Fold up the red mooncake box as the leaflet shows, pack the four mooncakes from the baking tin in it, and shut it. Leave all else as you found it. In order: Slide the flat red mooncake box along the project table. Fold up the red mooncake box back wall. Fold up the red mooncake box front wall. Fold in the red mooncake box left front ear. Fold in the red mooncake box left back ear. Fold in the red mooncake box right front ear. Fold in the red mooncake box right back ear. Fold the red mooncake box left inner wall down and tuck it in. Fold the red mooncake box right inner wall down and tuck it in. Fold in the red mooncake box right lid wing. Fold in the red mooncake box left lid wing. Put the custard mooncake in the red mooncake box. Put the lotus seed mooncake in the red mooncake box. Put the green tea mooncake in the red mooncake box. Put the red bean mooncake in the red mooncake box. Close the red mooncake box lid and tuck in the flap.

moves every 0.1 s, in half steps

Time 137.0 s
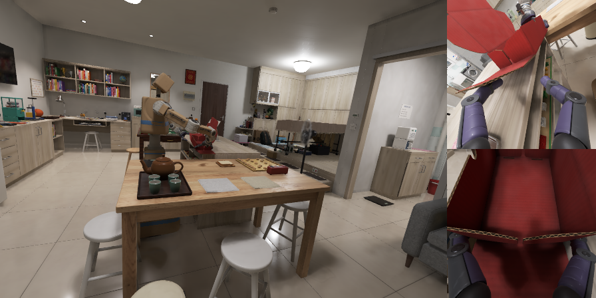C512 R461598698469557576593500537126t500412636i500586638e444539608 L412586767575524438438560449067t500542646i500459647e319529823

Ri500473510 L537462475530524484500e538480507
L539464472529524486500
L538466470530524488500
L535472472531524490500
L533478473532524492500
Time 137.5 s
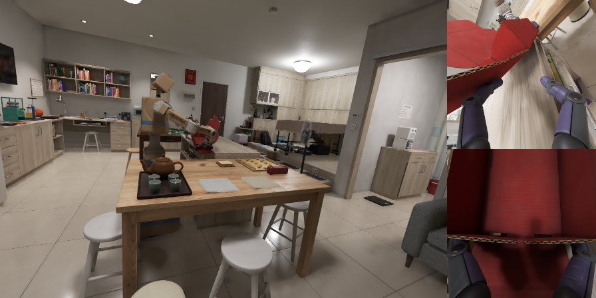C512 R461598698469557576593500537126t500412636i500586638e444539608 L422579760564534431439577481067t500542646i500459647e329525824

L533482473531524494500
L533486473531524494500
Rt500516508i500475510 L532488475531524494500
L530490476529526495500
Rt500516507 L530494479528526493500
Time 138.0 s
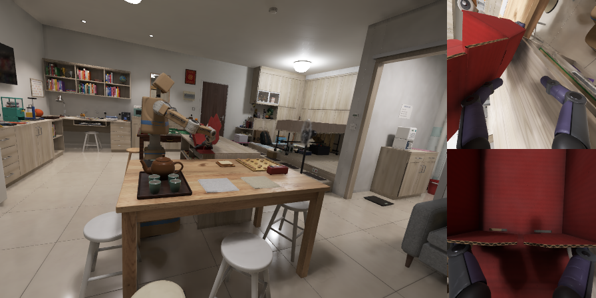C512 R461599698469557576593500537126t500412637i500585639e444539608 L430576754550549429443581516067t500542646i500459647e344519822

Rt500515506i500477509 L528496480528528493500e565470480
Rt500512506i500481508 L526498481528528493500e569468476
Rt500511505i500483507 L524500482527528492500e567464472
Rt500508505i500480508 L522502486527528492500e559468470
Rt500503503i500488506 L518504490527528492500
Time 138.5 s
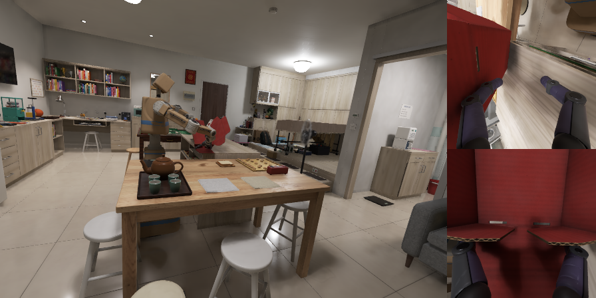C512 R461599698469557576593500537126t500422642i500571647e444539608 L437578750537563432457577548067t500542646i500459647e359511816

Rt500500502i500492504 L516504491527528494500
Rt500499500i500496501 L516504491528526496500
Rt500498499i500499500 L513506491531522503500
Rt500498499i500501500 L509508488534516508500
Rt500494496i500515492 L505510488536510512500
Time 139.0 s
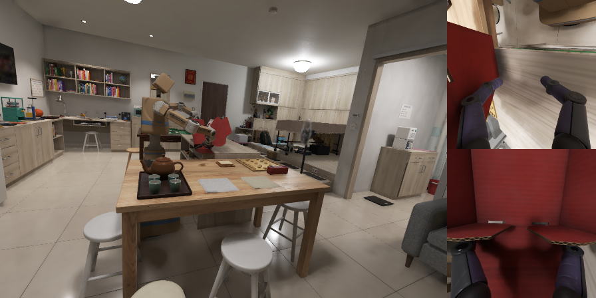C512 R461599698469557576593500537126t500420642i500570648e444540607 L440581748523580445469560574067t500542646i500459647e372502806

Rt500494496i500515492 L503510489537504514500
Ri500514492 L502510492538502515500
Rt500497498i500508495 L502512495538500515500t500499500i500501500
L500512496532500512500t500495499i500507499
Ri500503499 L497510495525500509500t500495500i500505500
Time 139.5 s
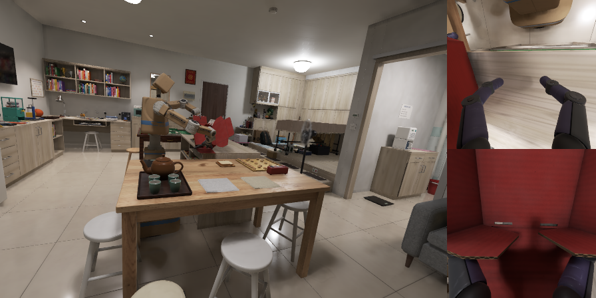C512 R461599698469557576593500537126t500413638i500584640e444540608 L441584747512595470465532588064t500541646i500460647e385494789

L498512496521500509500t500494499i500508499
Ri500501500 L498512496518500508500t500487498i500518497
Ri500499501 L498514496515500506500t500497500i500505500
Ri500499501 L496512497514500504500t500491499i500513498
Ri500499500 L496512500512500505500t500502502i500495502
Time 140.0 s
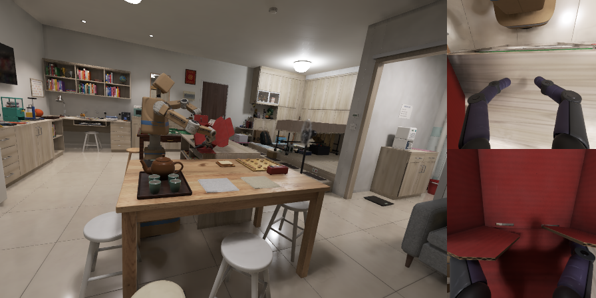C512 R461599698469557576593500537126t500413638i500586639e444540608 L441588747506599485463516592041t500531645i500473645e390494778

L496514502511500503500t500501501i500498501
L496516505508500502500t500501501
L494514506508500502500t500496500i500502500
Rt500503502i500496503 L495514503512500505500t500494499i500509499
Rt500505503i500493504 L496514505518500508500t500496500i500504500
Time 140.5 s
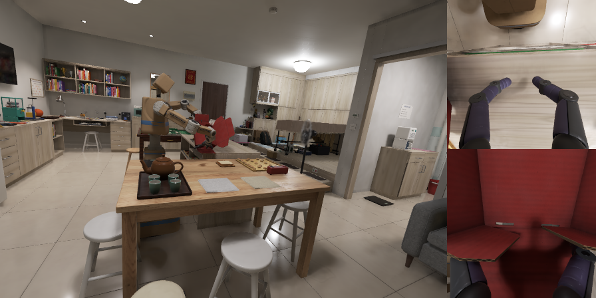C512 R461599698469557576593500537126t500413638i500586639e444540608 L441592748502600494463506593037t500527646i500474646e393496772

Ri500492504 L496514505523500508500i500501500
Rt500502501i500495502 L495514503522500506500t500492498i500509497e516530441
Rt500512507i500478508 L495508503511500503500t500496500i500503500e508528468
Rt500510507i500480507 L493504504498500501500t500496500i500503501e503518505
Rt500508505i500483506 L495500507491500496500t500498501i500501502
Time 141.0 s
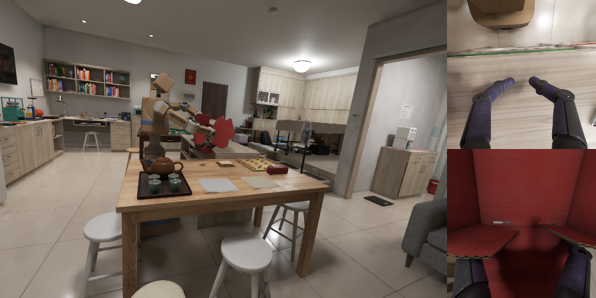C512 R461599698469557576593500537126t500419643i500578643e444539608 L440596749497600505463494593024t500521645i500480646e395501763

L495496507487500493500t500497501i500502501
Rt500507503i500486505 L494496506487500493500t500496500i500504500
Rt500506503i500487504 L495496503485500494500t500496500i500505500
L496496505483500494500t500495500i500505500
L494494506479500491500t500496500i500505500
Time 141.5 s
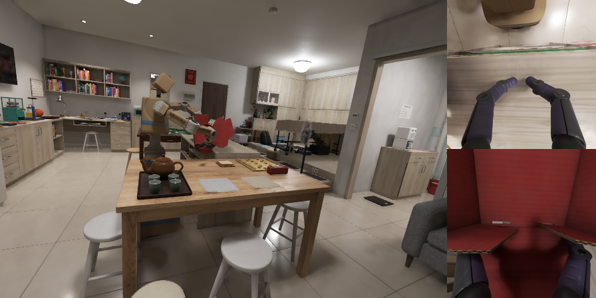C512 R461599698469557576593500537126t500418643i500577643e444540608 L440595750503600492463509592012t500515646i500486647e392501775

L495494507476500490500t500496500i500505500
L495496507476500490500t500498499i500503499
Ri500489504 L495496507471500489500t500491496i500514494
L494496506467500486500t500497499i500505498
L493496508464500485500t500491497i500513494
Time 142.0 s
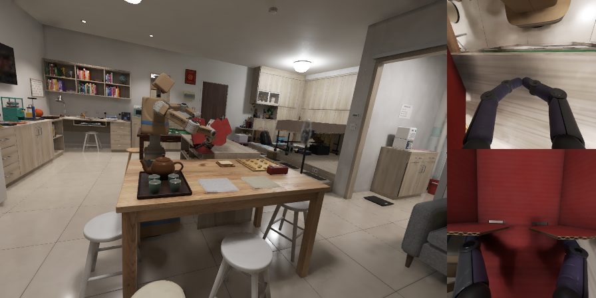C512 R461599698469557576593500537126t500424646i500569646e444540608 L439595750512595470465532588000t500508644i500495644e384504792

L493496508464500485500t500492497i500512495
L496496505476500490500t500503501i500497502
Lt500501501i500500501
L499496498t500502501i500498501
Lt500497499i500504498
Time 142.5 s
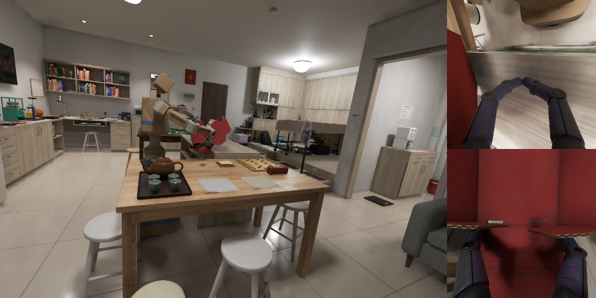C512 R461599698469557576593500537126t500425646i500567647e444540608 L439594751518587455467549581000t500510645i500494645e378509801

Lt500500501i500497502
hold
R497496499i500499500 L496498502t500501501
R501488493t500498498i500503499 L490498515495500498500i500498500
R505480484t500498499i500506499 L484498529491500496500i500499500
R505476479t500495497i500512497 L482498537488500495500e472504527
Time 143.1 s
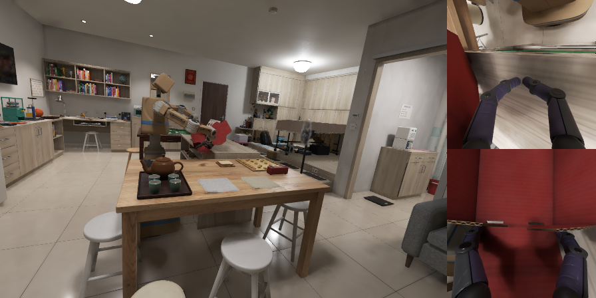C512 R462597696469557576593500537126t500423645i500569646e444539606 L438595754520586452468552579002t500510646i500491647e375510804

R505476479t500499500i500507499 L480498538487502493500
R505476479t500501500 L480496538485502494500
R505476481t500506502i500496502 L478498539485500494500
R505474481 L478494544485500494500
R506474478t500507501i500496501 L477494545483500494500
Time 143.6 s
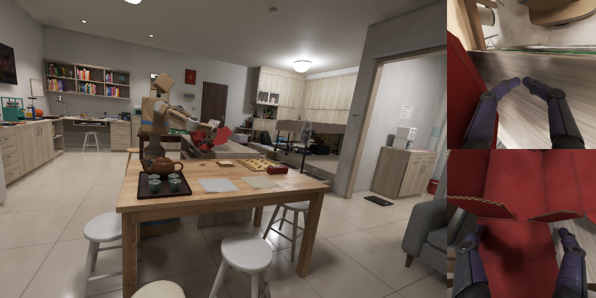C512 R464591691469557576593500537126t500426646i500574646e444535602 L433594765524577440472564571003t500510646i500491647e366512812

R504476482t500504501i500496501 L477494545483500494500
R502478483499500498500t500506502i500490503 L477492545484500493500
R500476488496500497500t500503500i500496500 L478488542485500494500
R498474492495500498500t500503499i500497499 L476484539488500495500
R497472495495500498500t500502499i500499498 L476482539488500495500
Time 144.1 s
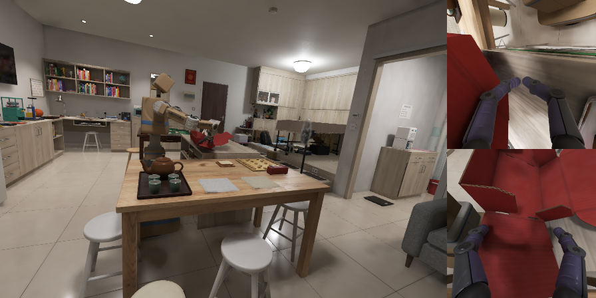C512 R465585687470560574593500537116t500433646i500566647e444532599 L427591777528567431476574562003t500510646i500491647e356515818

R495472496494500497500t500508500i500492499 L476482539489500497500
R496472497492500498500t500505502i500491502 L476482539492500498500
R495474498492500498500t500513502i500480503 L476484539494500497500
R495474498494500497500t500520501i500469501 L476486536
R495474496494500497500t500521500i500468499 L476488536
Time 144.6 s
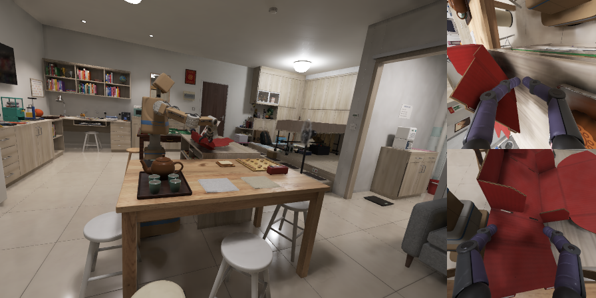C512 R464579687472565570593500537072t500452648i500541649e445528598 L422588787530562427477579557003t500510646i500491647e350515820

R495474496492500498500t500520498i500472495 L476488536
R496472497492500498500t500521495i500476492 L476490536
R495472498494500497500t500491498i500520499 L475492534501502502500
R496474497494500497500t500485500 L476492536504502503500
Ri500527503 L477492533505500502500
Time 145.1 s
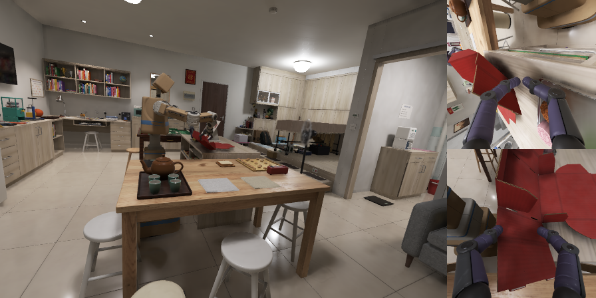C512 R464573686474570566593500536068t500456646i500540647e446524599 L416586797529563428477578559003t500510646i500491647e347512821

R496492497 L479492532505500502500
Rt500498500 L484494520
hold
hold
hold
hold
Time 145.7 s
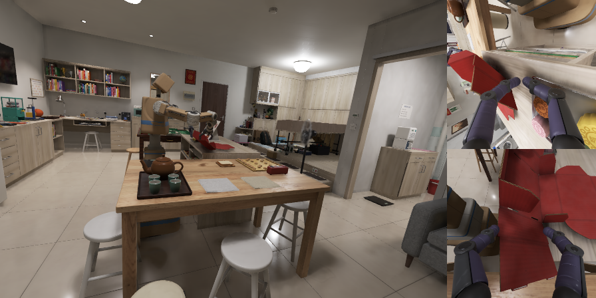C512 R464573686474571566593500537078t500453646i500547647e446523599 L414586801528564429477576560003t500510646i500491647e346510822

hold
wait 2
R518462520491500496500t500503500i500496500e520454541 L483496494491488505500t500504500i500496500
R536426544484500493500t500510500i500487499e528412576 L468494488483474511500t500506500i500494500
R533420564479500491500t500518498i500475496e524392601 L459494488480468513500t500508500i500492500
R516438575476500490500t500521497i500472495e513400614 L459494488480468513500t500505500i500495500
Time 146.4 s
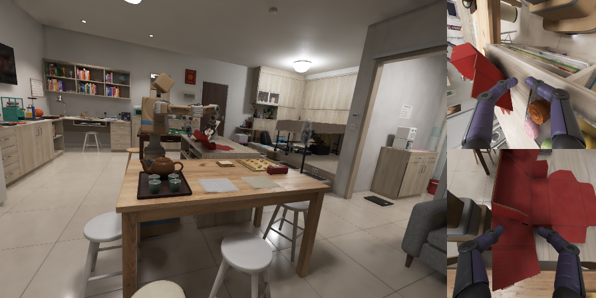C512 R470561696477579557593501537048t500466645i500530645e450509611 L408585799536559428461580546015t500517646i500485647e336513824

R496464591475500488500t500501500i500498500e500424628 L458492486480470513500t500507500i500493500
R477490599475500488500t500496501i500508502 L460492485480470513500
R469524588479502491500i500512503 L464496484478470514500t500507500i500492500
R467548573484502493500 L464498481475470514500
R473564547491500496500 L470500478475472514500t500506500i500493500
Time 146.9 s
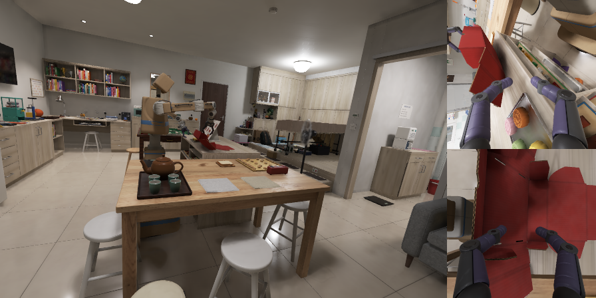C512 R465565718483589541593501537051t500465646i500533646e448499641 L399584795549550429442580517033t500525646i500476647e318516825

R479566528495500496500 L472504474475472514500t500505500i500495500
R481566515 L474508473473474513500t500506500i500494500
R482566512499500498500 L476514472473474513500t500505500i500495500
R484556509 L479516470472476511500t500504500i500495500
R486544503 L483518468472476511500t500504500i500495500
